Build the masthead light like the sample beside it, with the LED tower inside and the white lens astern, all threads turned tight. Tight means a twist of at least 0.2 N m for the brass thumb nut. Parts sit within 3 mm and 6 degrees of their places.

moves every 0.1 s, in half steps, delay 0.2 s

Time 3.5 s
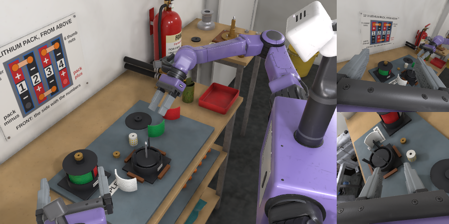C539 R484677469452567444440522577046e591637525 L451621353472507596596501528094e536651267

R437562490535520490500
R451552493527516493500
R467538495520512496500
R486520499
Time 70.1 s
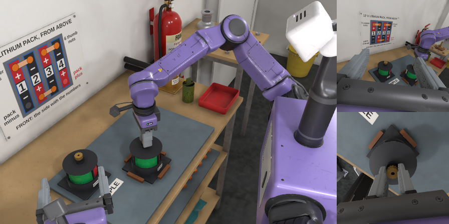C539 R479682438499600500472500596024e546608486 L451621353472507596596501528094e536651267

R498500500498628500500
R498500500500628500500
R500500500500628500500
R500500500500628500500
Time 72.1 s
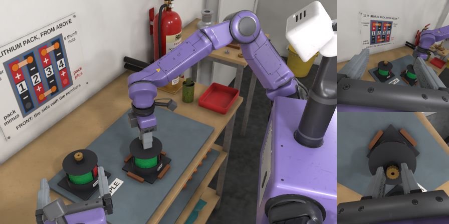C539 R479682438500600500536500407035e549598473 L451621353472507596596500528094e536651267

R500500500500454500500
R500500500500410500500e496510517
R500500502500382500500
R500500502500374500500
R502500500502372500500
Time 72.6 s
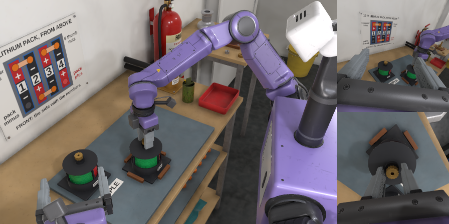C539 R479682438500600500559500419035e549599475 L451621353472507596596500528094e536651267

R500498500502372500500
R500500500502372500500
R500500500500372500500
R500500500500372500500e495512515
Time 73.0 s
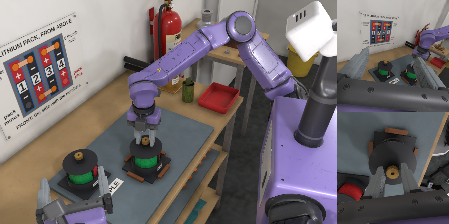C539 R479682438500600500599500489035e548603479 L451621353472507596596500528094e536651267

R500498500500374500500
R500500500502374500500
R500500500502372500500
R500500500500372500500
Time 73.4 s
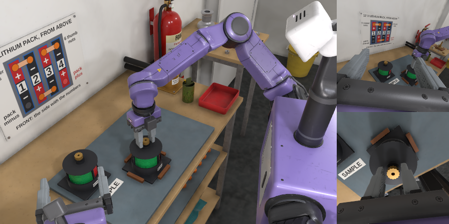C539 R479682438499600500576500566035e547605483 L451621353472507596596500528094e536651267

R500500502500372500500
R500500500500372500500
R500500500502372500500e497508506
R500498500502374500500
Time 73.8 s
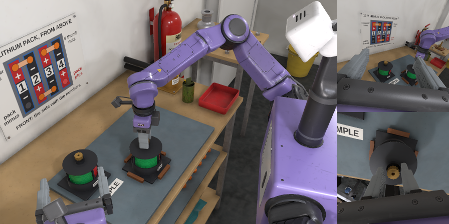C539 R479682438499600500503500600035e546608485 L451621353472507596596500528094e536651267

R500498500500374500500
R500500500500372500500
R502500500500372500500
R500500502502372500500
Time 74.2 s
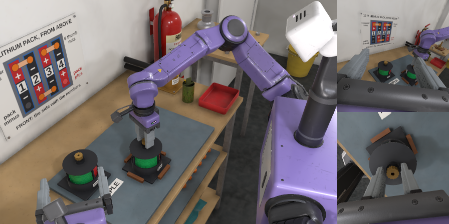C539 R478681438499600500429499570035e545610487 L451621353472507596596500528094e536651267

R500500500502372500500e498504502
R500500500502372500500
R502500500502372498500
R500500500500374498500
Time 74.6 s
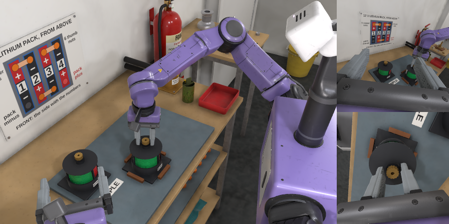C539 R479682438499600500400499494035e544612488 L451621353472507596596500528094e536651267

R500500500500374500500
R500500500500372500500
R500500500502380500500
R500500500502418500500
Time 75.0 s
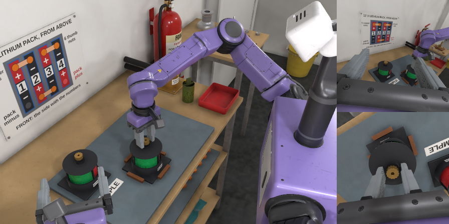C539 R479682438500600500436500423035e544613489 L451621353472507596596500528094e536651267

R500498500500462500500
hold
R500500502500500500466
hold
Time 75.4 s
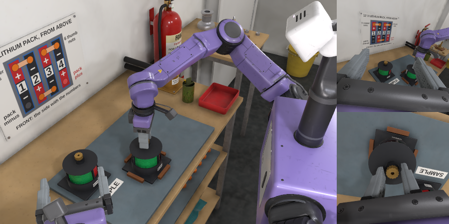C539 R479682438499600500488500401035e544614490 L451621353472507596596500528094e536651267

R500500500
hold
R500500500500508500500
R500500500500546500500e504492496
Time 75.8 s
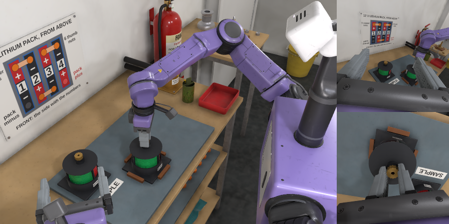C539 R479681438499600500488500401024e544614490 L451621353472507596596500528094e536651267

R500500500500588500500
R500500500500618500500
R500500500498626500500
R500500500498628500500
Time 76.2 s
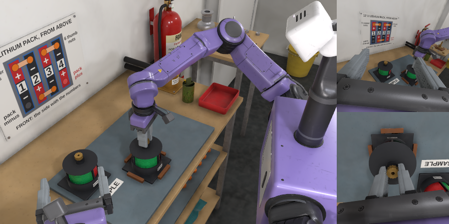C539 R479681438499600500454500411024e544613489 L451621353472507596596501528094e536651267

R500500500498628500500
R500500498498628500500
R500500498498628502500e505488491
R500500498500626502500
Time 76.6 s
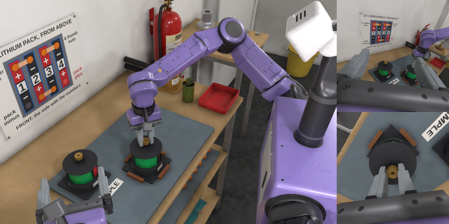C539 R479682438500600500403500474024e544612489 L451621353472507596596500528094e536651267

R500500498500626500500
R500500498500628500500
R500500500500628502500
R500500500500628502500
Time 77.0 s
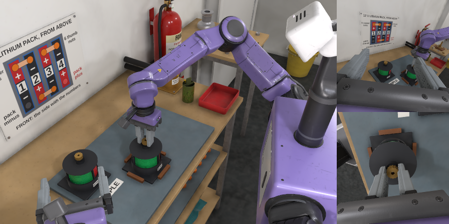C539 R479682438500600500415500553024e545610487 L451621353472507596596500528094e536651267

R498500500498628502500
R498500500498628500500e505486489
R498500500500628500500
R498500500500628500500
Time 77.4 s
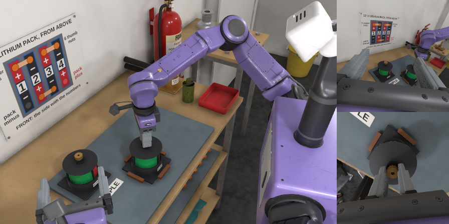C539 R479682438500600500482500598024e545609486 L451621353472507596596501528094e536651267

R498500500500628500500
R498500500500626500500
R498500500500626500500
R498500502500628500500e508484483
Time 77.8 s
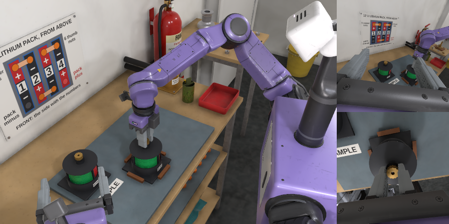C539 R479682438500600500560500580024e546606484 L451621353472507596596501528094e536651267

R500500502500628502500
R500500502500628502500
R500500502500628500500
R500500502498628500500
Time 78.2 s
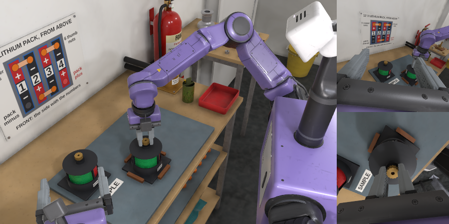C539 R479682438500600500600500510024e547604481 L451621353472507596596500528094e536651267

R500500502498628500500e508480475
R500500502500628500500
R500500502500620500500
R500500502500582500500
